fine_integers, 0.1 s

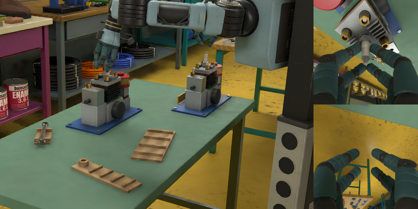R 547 -246 220, 16 -25 -96, 84 54 0, 19, tips 19 -18 131, 19 17 131, -19 17 131, -19 -17 131. L 533 343 203, 10 27 -96, -93 37 0, 12, tips 19 14 132, 19 -15 132, -19 -6 129, -19 9 129. Base. Camera -837 1414 648, 67 -67 -32, -69 -72 3
54740,-24649,21996,13793,25181,-2122,1869,1860,-1778,13098,1857,1711,13096,-1857,1726,13074,-1857,-1692,13126,53277,34336,20256,-16269,23877,2459,1209,1889,1362,13156,1857,-1467,13157,-1857,-623,12860,-1857,889,12857,0,0,0

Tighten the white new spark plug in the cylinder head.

54741,-24652,21989,13797,25187,-2118,1841,1861,-1784,13095,1857,1658,13100,-1857,1736,13069,-1857,-1712,13135,52429,34461,20281,-22230,19144,3345,2503,1889,2262,13156,1857,-2367,13157,-1857,-1723,12960,-1857,1789,12957,-6,-2,-2
